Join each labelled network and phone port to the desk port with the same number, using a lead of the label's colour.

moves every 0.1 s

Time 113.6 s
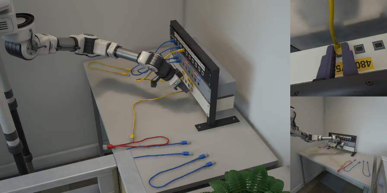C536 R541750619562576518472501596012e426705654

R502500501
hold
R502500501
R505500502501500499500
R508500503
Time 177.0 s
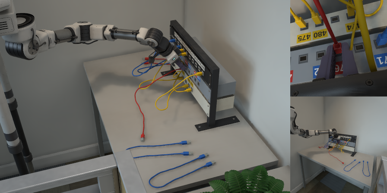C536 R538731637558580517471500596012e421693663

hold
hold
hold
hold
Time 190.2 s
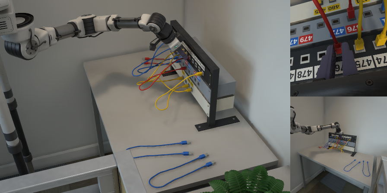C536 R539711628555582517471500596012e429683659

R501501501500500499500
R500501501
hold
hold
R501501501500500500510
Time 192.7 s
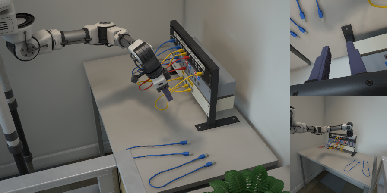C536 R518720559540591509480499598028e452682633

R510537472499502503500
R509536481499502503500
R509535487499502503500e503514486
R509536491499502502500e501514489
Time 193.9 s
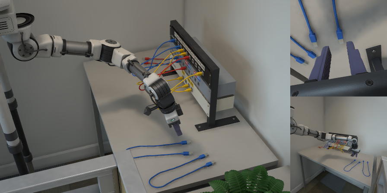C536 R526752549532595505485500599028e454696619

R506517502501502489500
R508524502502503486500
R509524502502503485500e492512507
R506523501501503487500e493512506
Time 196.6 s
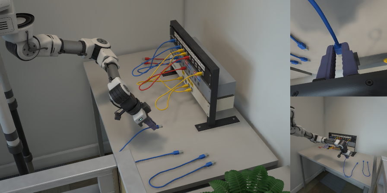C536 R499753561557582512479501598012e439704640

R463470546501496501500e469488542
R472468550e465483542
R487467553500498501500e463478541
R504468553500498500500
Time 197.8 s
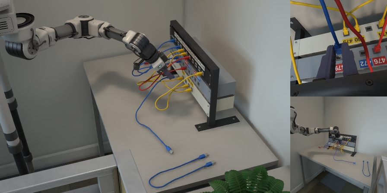C536 R522725612555582515473500596012e422685664

R513506542e488502507
R519511529500499499500e500504499
R524514517500498500500e508505494
R523513510e513504491
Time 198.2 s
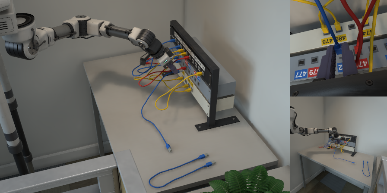C536 R529729626555582516471500596012e420687665

R515508505
hold
hold
hold
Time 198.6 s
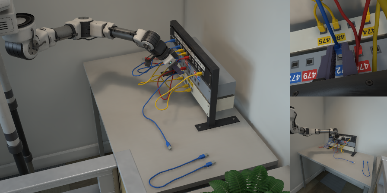C536 R533730627555582517471500596012e422687663

hold
hold
hold
hold
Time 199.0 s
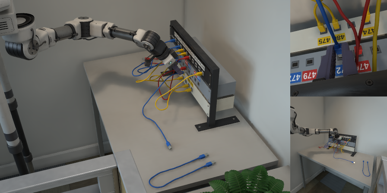C536 R533731627555582517471500596012e422687663

hold
R504500500501500500500
R508501501
R510502501501500500500
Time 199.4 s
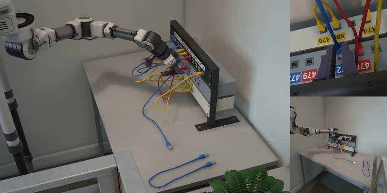C536 R534731627555582517471499596012e424687662

R509503502
R508502502
R507501502
R506501502
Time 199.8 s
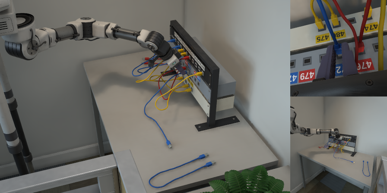C536 R537731628555582518471499596012e425687661

hold
R503501501
hold
hold
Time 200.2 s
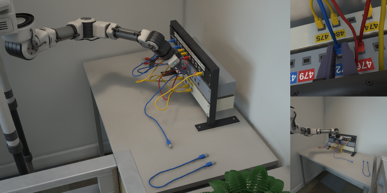C536 R537731628555582518471499596012e426687661

R506501502501500498500
R510500503
R512500504
R513500504
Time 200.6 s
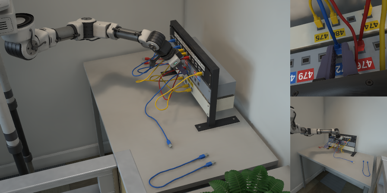C536 R538731628555582518470498595012e427687660

R511500504
R510500503
hold
hold
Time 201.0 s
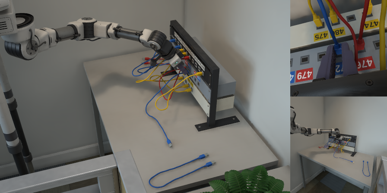C536 R539731628554582518470498596012e427687659

hold
R505501502e499499501
R501501501500500498500e497497503
R500500500500500499500e498498502
R500500500
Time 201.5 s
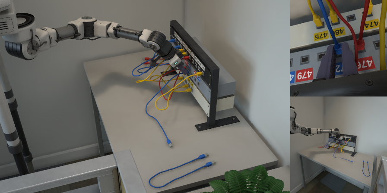C536 R539731628555581518471499596012e427686660

hold
hold
R500500500500500500510
R500500500500500500506
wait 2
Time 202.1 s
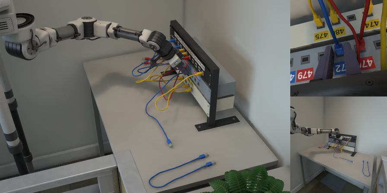C536 R539731628555581518471499596018e427686660

hold
hold
R496495499
R488484496499501500500
R481475490499503501510
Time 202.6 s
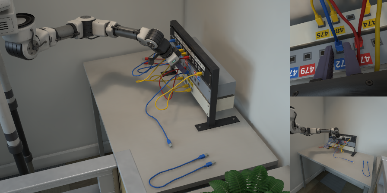C536 R536727627555581517471499596018e425686661

R476472483499506501500
R471472474500511502500e487487511
R464472464500517503500e487484511
R463475455499522504500e489486509
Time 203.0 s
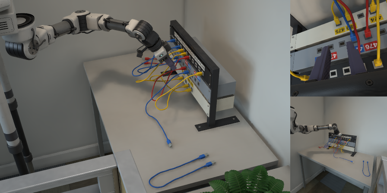C536 R523716615555583507489499599028e420680666

R467481449499527505500
R476491448500529505500
R487500449501530505500
R494506451501530506500e520500487
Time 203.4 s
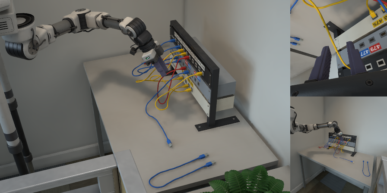C536 R514713594547587486530499595028e421678665

R498508453501530506500e524499484
R499509454502530505500e526499481
R499510454503530504500e527502478
R499512454503530503500e528503475
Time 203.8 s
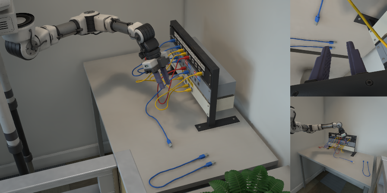C536 R514716575531591472567499574028e432678657

R498517456503529503500e527504474
R498524461503527503500
R499530469503524502500
R499536477503519502500
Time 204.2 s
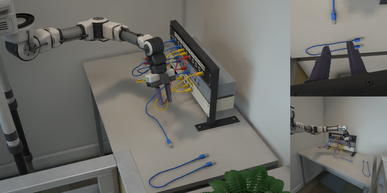C536 R513727560516593467590500544028e442682647

R500538484503515501500
R500540490502512500500e506514488
R501541494501509500500
R500539497501507500500
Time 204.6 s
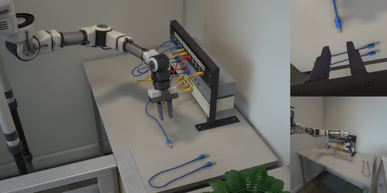C536 R514744556510594468596500529028e445688641

R500536499501506500500
R501525500501504500500
R500512500
R500502500
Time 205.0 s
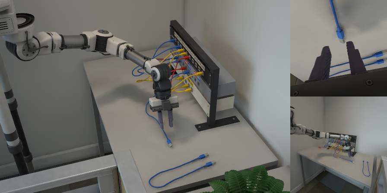C536 R514752556508595468597500525028e445694639

hold
R500500500
R501508498
R503522495499499500500e501509494
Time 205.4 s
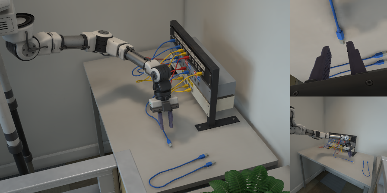C536 R514755556508595468597500525028e445694638

R504532492499498500500e501514491
R505533492499498499500e500516490
R504529494e500514491
R502525496
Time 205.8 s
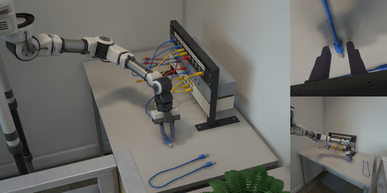C536 R516768553509594467596500527028e445700634

R500517498
R500508499
hold
hold
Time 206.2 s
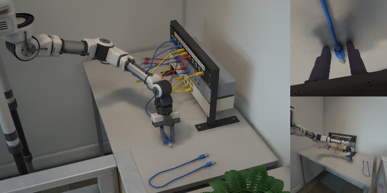C536 R516770552510594467596500527028e445702633

R501500500503503489495
R502497500506506479500
R502496501507507473500
R503498501507507474500e490498515
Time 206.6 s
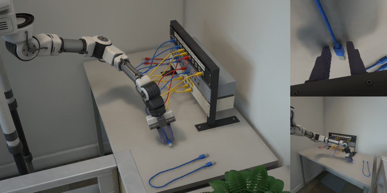C536 R516769552534590473594471518023e442701638

R502500501505505483500
R501501500502502493476
hold
hold
hold
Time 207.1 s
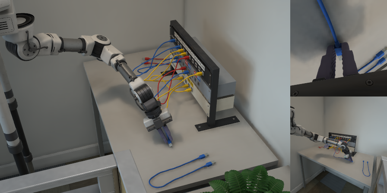C536 R516768553542587474591460514012e441701640

R500501500500500502500
R500501500497497511500
R499502501494494521500
R499502500493492526500
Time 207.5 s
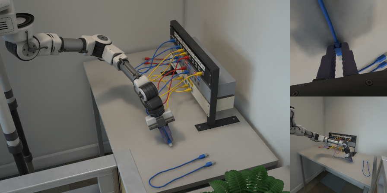C536 R516768553530591472595475520012e443700638

R499502500493493526500
R501503500496496517500
R505505501
R508506502
